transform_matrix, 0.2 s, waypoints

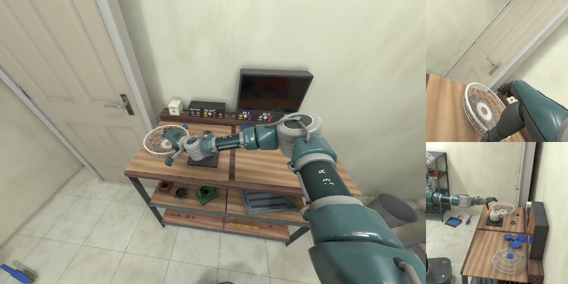R 662 117 124, 48 28 -83, 64 53 55, 96, tips 15 -12 123, 21 106 124, 4 106 125, -13 107 122, -28 104 102. Base. Camera 138 -14 591, 73 -10 -67, -14 -99 0
matrix: -0.597 0.644 0.478 0.662 0.798 0.533 0.280 0.117 -0.075 0.549 -0.832 0.124; gripper: 0.096; thumb: 0.015 -0.012 0.123; index: 0.021 0.106 0.124; middle: 0.004 0.106 0.125; ring: -0.013 0.107 0.122; little: -0.028 0.104 0.102
base: 0.000 0.000 0.000

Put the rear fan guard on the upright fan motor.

matrix: -0.526 0.696 0.488 0.670 0.849 0.463 0.255 0.103 -0.048 0.549 -0.835 0.116
